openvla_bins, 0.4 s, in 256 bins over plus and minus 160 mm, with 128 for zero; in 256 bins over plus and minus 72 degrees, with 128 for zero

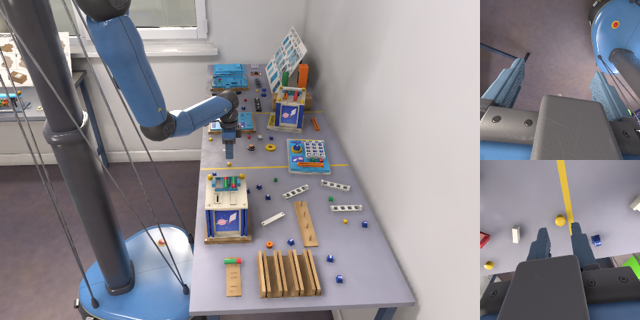R -41 -28 1348, 0 80 60, 2 60 -80, 32. L -500 -364 1570, 0 80 60, 30 58 -76, 94. Base. Camera 846, 0 -80 -60

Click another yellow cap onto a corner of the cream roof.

128 154 148 128 128 128 86 128 128 128 128 128 128 255 128 128 128
